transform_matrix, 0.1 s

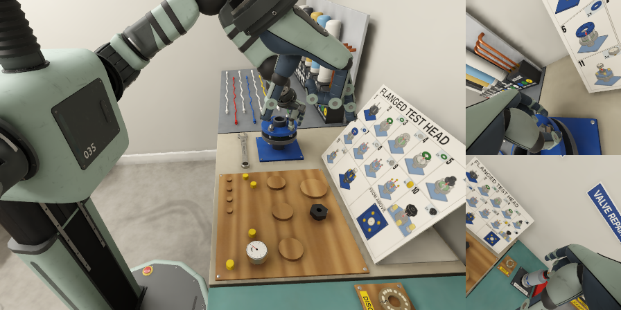R 510 -105 426, -1 0 -100, 100 1 -1, 61, tips 13 -11 103, 13 89 104, 5 37 62, -9 34 56. L 554 399 119, 0 0 -100, -60 -80 0, 18, tips 13 -18 105, 12 -61 106, 6 -37 62, -8 -34 56. Base. Camera 464 -390 573, -14 79 -59, 99 13 -6
right matrix: -0.005 1.000 -0.008 0.510 1.000 0.005 -0.003 -0.105 -0.003 -0.008 -1.000 0.426; gripper: 0.061; thumb: 0.013 -0.011 0.103; index: 0.013 0.089 0.104; middle: 0.005 0.037 0.062; ring: -0.009 0.034 0.056
left matrix: 0.799 -0.601 0.003 0.554 -0.601 -0.799 -0.001 0.399 0.003 -0.001 -1.000 0.119; gripper: 0.018; thumb: 0.013 -0.018 0.105; index: 0.012 -0.061 0.106; middle: 0.006 -0.037 0.062; ring: -0.008 -0.034 0.056
base: 0.000 0.000 0.000

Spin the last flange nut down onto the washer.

right matrix: -0.005 1.000 -0.007 0.509 1.000 0.005 -0.003 -0.105 -0.003 -0.007 -1.000 0.427; index: 0.013 0.088 0.104; ring: -0.008 0.034 0.056
left matrix: 0.799 -0.601 0.004 0.553 -0.601 -0.799 -0.002 0.417 0.004 -0.001 -1.000 0.119; thumb: 0.012 -0.018 0.105; index: 0.013 -0.060 0.106; ring: -0.008 -0.034 0.055
